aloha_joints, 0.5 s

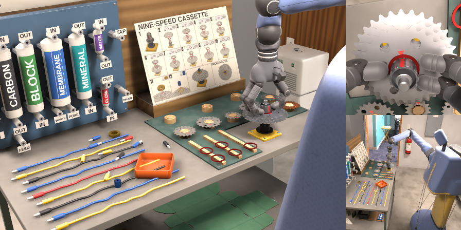R joints 137 69 -137 122 -80 12 71, 579 -498 906, -1 0 -100, 40 92 0, 37, tips 0 -31 158, 15 29 159, -15 29 159. Torso joints 582. Camera -172 675 1521, 65 -64 -41, -72 -69 -5
[2.393, 1.209, -2.398, 2.128, -1.405, 0.203, 1.234, 0.24, 0.000, -0.031, 0.158, 0.015, 0.029, 0.159, -0.015, 0.029, 0.159, 0.582]

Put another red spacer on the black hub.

[2.441, 1.200, -2.402, 2.119, -1.432, 0.242, 1.224, 0.51, 0.000, -0.053, 0.176, 0.015, 0.053, 0.179, -0.015, 0.053, 0.179, 0.582]
